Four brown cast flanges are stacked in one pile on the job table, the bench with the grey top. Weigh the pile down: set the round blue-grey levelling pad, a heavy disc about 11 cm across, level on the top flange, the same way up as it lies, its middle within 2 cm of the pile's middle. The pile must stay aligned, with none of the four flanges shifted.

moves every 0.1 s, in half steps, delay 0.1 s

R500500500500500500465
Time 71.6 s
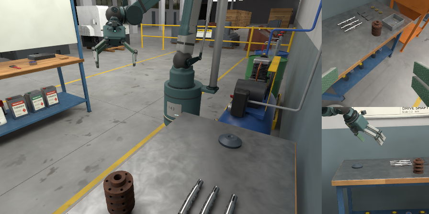C526 R445555481511572432402495479164e559426601

R510508497501498502500
R526520491501494502500
R549536484503490503500
R567548474507486505500
R579556470508480507500
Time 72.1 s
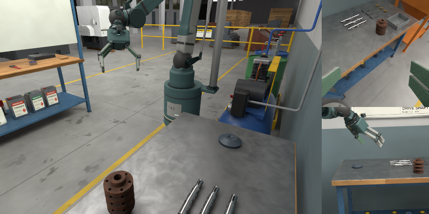C526 R453561479513574434404493474144e558426602

R580560469508478507500
R580560466508476507500
R581560463509474508500
R579558464509472508500
R581556463511470507500
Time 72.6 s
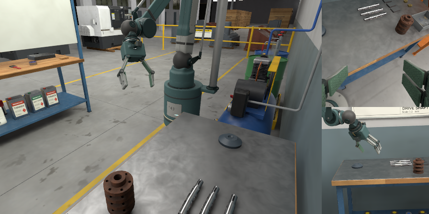C526 R475578469519580443412488453129e551425601

R578556460512470508500
R580558459512468508500
R581556460512468508500
R580554459510468510500
R584552460509468508500
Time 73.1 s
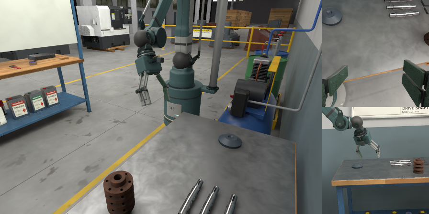C526 R497594458524588459430486430129e539424590

R584552460511468507500
R584550460511468507500
R584548460511470507500
R586548464511470507500
R590546465511470507500
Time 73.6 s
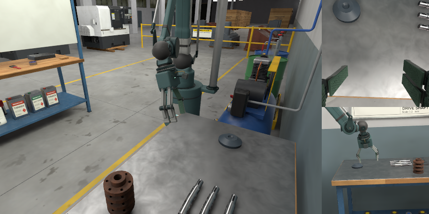C526 R520608447523594474454487412129e533426570

R593544468511472507500
R594540470511474507500
R597538473509476505500
R599534479508476504500
R600532483508478504500
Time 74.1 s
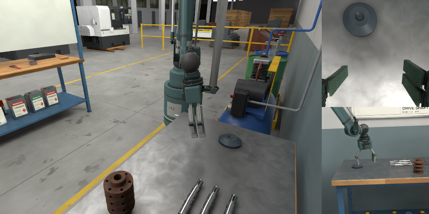C526 R547620440518598489478493403129e536430549

R601528488507480502500
R602524492506486501500
R602520499503494497500
R589516502
R565510504
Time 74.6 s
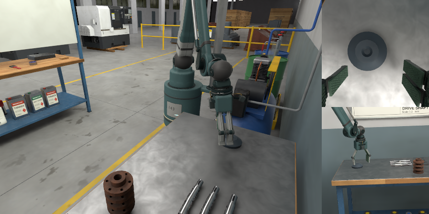C526 R574627438515599496490497401129e547434536

R538504503
R516500500
hold
hold
hold
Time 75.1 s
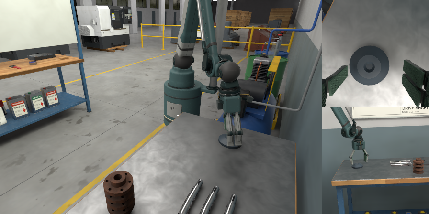C526 R581627438516599496490497400129e550435535

R501502502
R503506503
R504508505
R505508506
R505508506
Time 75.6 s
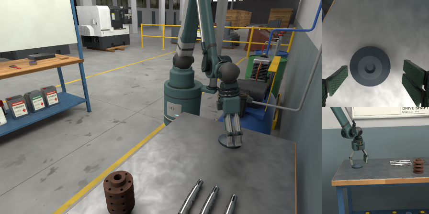C526 R582629439517598496490497401129e550435534

R507508505
R505508503
R504508505
R504508505500500497500
R505508506
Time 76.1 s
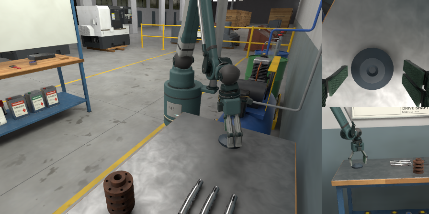C526 R583631440517598496490497401129e551436532

R504510505
R504510505
R504508502
R504508502
R503510500
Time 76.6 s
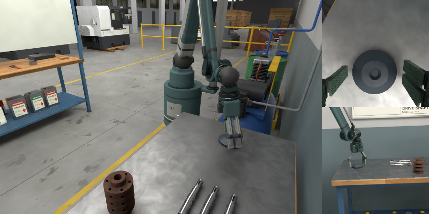C526 R585633442518598495490497401129e552437531

R501510502
R500506500
R500502500
R500500500500500500461
hold
hold
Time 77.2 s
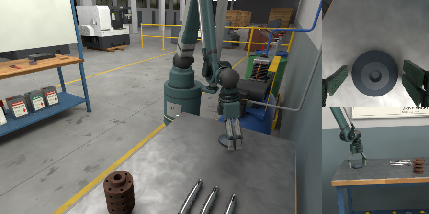C526 R585635442518598496490497401129e553438529

hold
hold
R500502500
R500500500
hold
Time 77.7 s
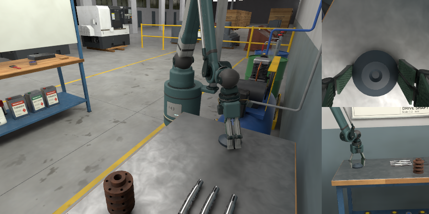C526 R585635442518598496490497400109e553438529

hold
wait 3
R500490497
R495476494
R477456485
R459442472
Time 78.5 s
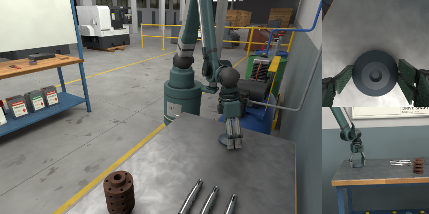C526 R584633441518598496490498400109e552437530

R439432457500508500500
R425438445498518501500
R417450442498524501500
R416460437498528501500
R413462437497532503500
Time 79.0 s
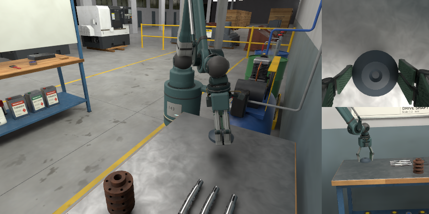C526 R565619427518598494477499403109e544434537

R416464437498534504500
R415466440498536504500
R416466437497538503500
R417464439497538503500
R417466442498538504500
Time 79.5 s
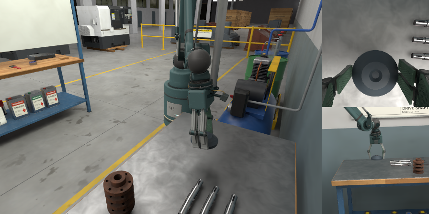C526 R542611410515598489446499416109e537435535

R419468442498538504500
R418466440498538501500
R417466439498538501500
R415466440497538503500
R415468440497536503500
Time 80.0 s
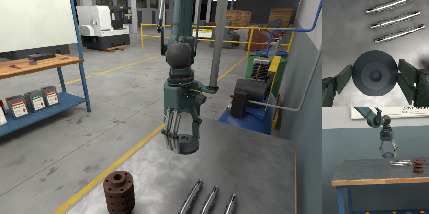C526 R519604393510598485420499440109e531437530

R413470437497534503500
R411472435497534503500
R411472438498532504500
R414476438498526501500
R418482440498520501500
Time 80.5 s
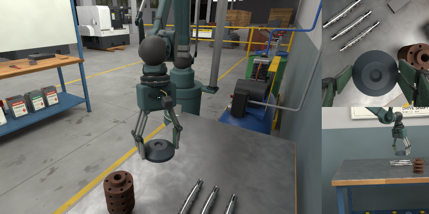C526 R495598376504598483405498468109e524441522

R433490452497512503500
R454492465
R476492483
R493492495
hold
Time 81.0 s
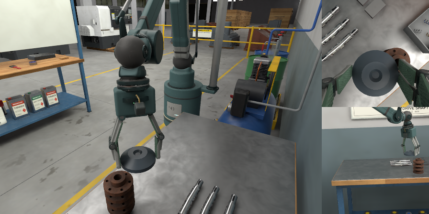C526 R481597366503598482403498475109e517447514

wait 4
R501490502
hold
R501490502
hold
hold
R482490491
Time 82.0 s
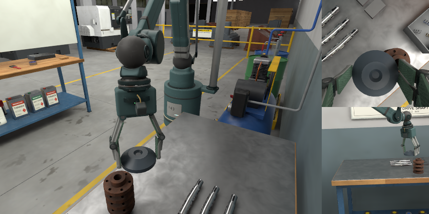C526 R481597366502598482403497475109e518447514

R461492477
R442498467
R437504464
R452512472
R472518484
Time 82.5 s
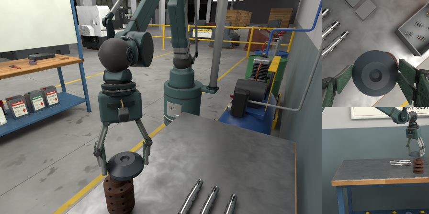C526 R470599359503598482403498474109e512452507

R488516494
R497510500
R503504503
R501508502501500502520
R500504500
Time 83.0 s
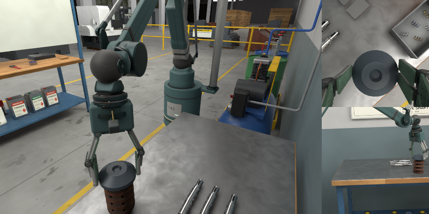C526 R466605357502598481403497475109e510456503

hold
hold
hold
hold
hold
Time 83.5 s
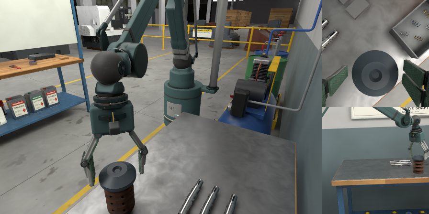C526 R466605357502598482403497475129e510456503

hold
hold
hold
R498502501
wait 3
R500480503499500498535
R499460508495500497500
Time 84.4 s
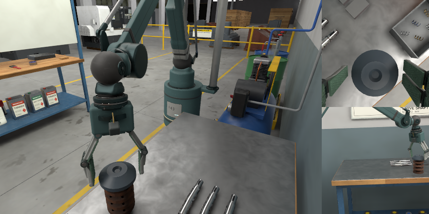C526 R466605357502598482403497475129e510456503

R498444517485500494500
R496436521474500493500
R491432528470500491500
R491436530468500490500
R491442533468500490500
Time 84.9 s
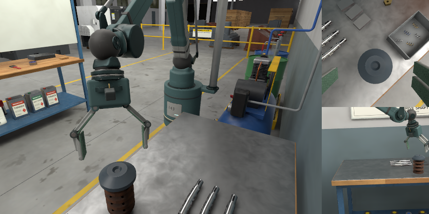C526 R465589362508593464403499475164e511446518

R491446536470500491500
R491456533475502492500
R493466526482500494500
R494482515
R498496504499500498500
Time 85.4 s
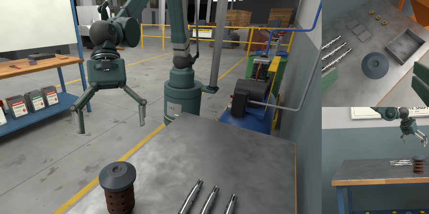C526 R463576371514582445403499475164e513437536

hold
hold
hold
hold
R500500500
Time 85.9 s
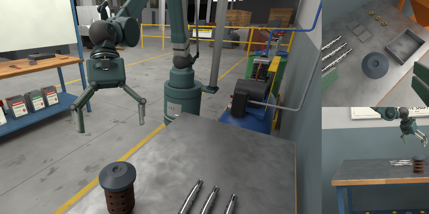C526 R463576371514582445403500475164e513437536

hold
hold
hold
hold
hold
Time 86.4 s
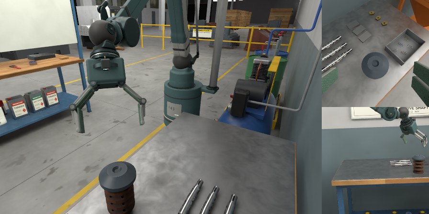C526 R463576371514582445403500475164e513437536

done
